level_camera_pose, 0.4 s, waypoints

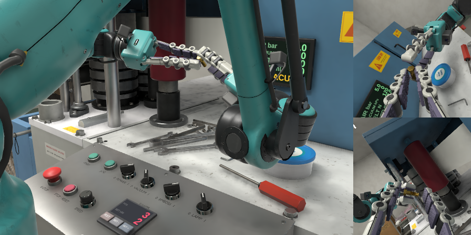R 73 121 796, -45 -26 86, 49 73 48, 44. L 37 117 820, 92 12 -38, -36 67 -65, 13. Camera 354, 0 29 96, 100 1 0
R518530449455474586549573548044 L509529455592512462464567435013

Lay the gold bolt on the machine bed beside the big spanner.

R535534429454506589560576526044 L505543450591518463461568438009
